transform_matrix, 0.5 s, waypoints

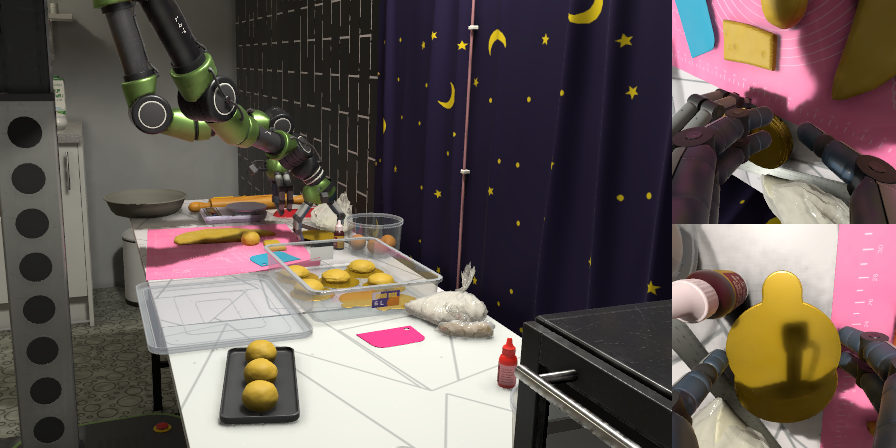R 578 77 780, 0 0 -100, -100 8 0, 91, tips 0 -56 146, 12 52 147, -12 53 147. L 510 185 835, 1 -46 -89, -3 89 -46, 20, tips 0 19 145, 12 -18 146, -12 -18 146. Base. Camera -53 -1649 1232, 36 91 -22, 93 -36 1
right matrix: -0.075 -0.997 0.002 0.578 -0.997 0.075 -0.001 0.077 0.000 -0.002 -1.000 0.780; gripper: 0.091; thumb: 0.000 -0.056 0.146; index: 0.012 0.052 0.147; middle: -0.012 0.053 0.147
left matrix: -1.000 -0.028 0.013 0.510 -0.030 0.889 -0.457 0.185 0.001 -0.457 -0.889 0.835; gripper: 0.020; thumb: 0.000 0.019 0.145; index: 0.012 -0.018 0.146; middle: -0.012 -0.018 0.146
base: 0.000 0.000 0.000

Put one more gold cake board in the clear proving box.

right matrix: -0.075 -0.997 0.002 0.578 -0.997 0.075 -0.001 0.078 0.000 -0.002 -1.000 0.785; gripper: 0.074; thumb: 0.000 -0.051 0.146; index: 0.012 0.050 0.147; middle: -0.012 0.050 0.147
left matrix: -1.000 -0.028 0.013 0.510 -0.030 0.889 -0.456 0.185 0.002 -0.457 -0.890 0.835
